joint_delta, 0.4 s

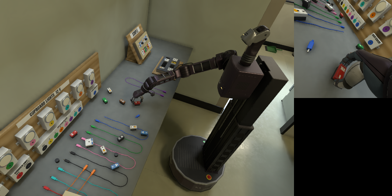R joints 56 8 -59 50 38 -49 19, 646 -12 29, -1 0 -100, 94 34 -1, 40, tips 12 12 104, 20 65 105, 5 65 105, -8 34 53, -17 33 48. Torso joints 742. Base. Camera 571 952 1026, 1 -72 -70, -99 -10 10

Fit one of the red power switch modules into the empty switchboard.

R511515499540503467516485t501512498i499493499m500493499r500500498l500500497 B500500500
